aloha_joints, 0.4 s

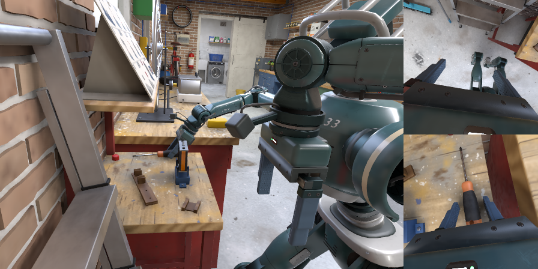R joints 99 91 -112 114 -111 46 -151, 461 -435 20, 57 3 -82, 5 -100 0, 55. L joints -11 126 35 123 -50 86 -133, 321 266 227, 0 0 -100, 0 -100 0, 110. Torso joints 303. Base. Camera 493 573 444, -15 -94 -32, -99 13 6
[-0.194, 2.197, 0.610, 2.150, -0.870, 1.504, -2.329, 1.00, 1.729, 1.587, -1.954, 1.983, -1.944, 0.803, -2.644, 0.50, 0.303, 0.000, 0.000, 0.000]

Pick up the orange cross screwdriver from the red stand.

[-0.194, 2.197, 0.610, 2.150, -0.870, 1.505, -2.329, 1.00, 1.728, 1.586, -1.955, 1.983, -1.947, 0.800, -2.642, 0.14, 0.303, 0.000, 0.000, 0.000]
